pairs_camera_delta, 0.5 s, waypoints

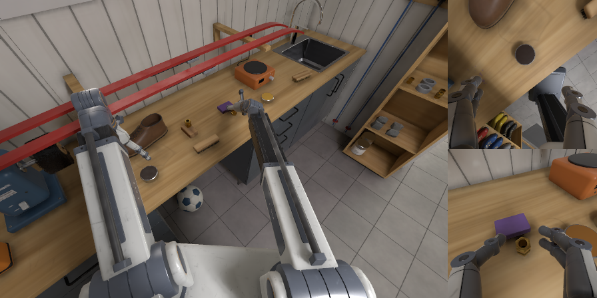R 64 -246 1091, -28 -25 93, 94 -27 21, 54, tips 0 -36 145, 12 34 147, -12 35 147. L -351 27 705, 0 61 79, 100 4 -3, 126, tips 0 75 145, 12 -74 147, -12 -74 147. Camera 791, 0 -61 -79

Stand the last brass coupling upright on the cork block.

R: position x=-2 y=+24 z=+33 rotation rx=-0.1 ry=+0.6 rz=+1.1 grip=-19 thumb thumb_x=+0 thumb_y=+10 thumb_z=+0 index index_x=+0 index_y=-11 index_z=+0 middle middle_x=+0 middle_y=-10 middle_z=+0 | L: position x=+0 y=+0 z=+0 rotation rx=+0.1 ry=+0.0 rz=+0.0
